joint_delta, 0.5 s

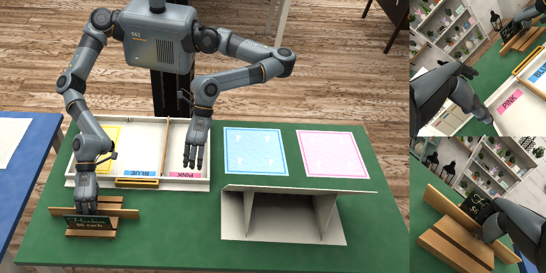R joints 49 25 -52 75 17 -47 47, 745 -24 844, 28 8 -96, 92 27 29, 2, tips 17 36 123, 24 54 124, 6 54 124, -13 52 122. L joints 25 87 -23 136 58 -71 60, 518 260 974, -1 1 -100, -100 0 1, 96, tips 17 13 122, 29 -106 123, 6 -107 125, -18 -107 121. Torso joints 591. Base. Camera 1202 413 1825, -66 -11 -74, -21 98 4

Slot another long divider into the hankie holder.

R507507507518511482494498t501512496i499493498m500498499r500496498 L499501501501500500500500t500500500r500500500 B500500500
